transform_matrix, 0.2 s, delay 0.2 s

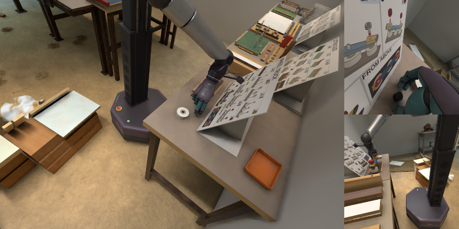R 555 -58 842, 0 0 -100, 34 -94 0, 36, tips 15 23 124, 24 73 126, 6 76 124, -10 42 58, -22 41 53. Base. Camera 794 -558 1412, -39 49 -78, 62 76 17
matrix: 0.939 0.345 0.000 0.555 0.345 -0.939 0.001 -0.058 0.000 -0.001 -1.000 0.842; gripper: 0.036; thumb: 0.015 0.023 0.124; index: 0.024 0.073 0.126; middle: 0.006 0.076 0.124; ring: -0.010 0.042 0.058; little: -0.022 0.041 0.053
base: 0.000 0.000 0.000

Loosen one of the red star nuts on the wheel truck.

matrix: 1.000 0.007 -0.001 0.550 0.007 -1.000 0.002 -0.047 -0.001 -0.002 -1.000 0.894; gripper: 0.054; thumb: 0.015 0.012 0.124; index: 0.023 0.081 0.126; middle: 0.006 0.081 0.125; ring: -0.010 0.041 0.063; little: -0.022 0.040 0.058
